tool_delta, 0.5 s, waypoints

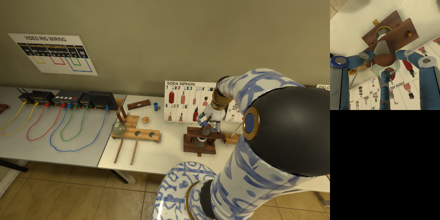R 220 539 348, 0 100 1, -33 -1 94, 49, tips 0 -33 146, 28 16 146, -29 16 146. Base. Camera 1602, 0 77 64, 100 0 0

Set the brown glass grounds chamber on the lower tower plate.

R500501519500500500485t500517494i479488490m522486491 B500500500
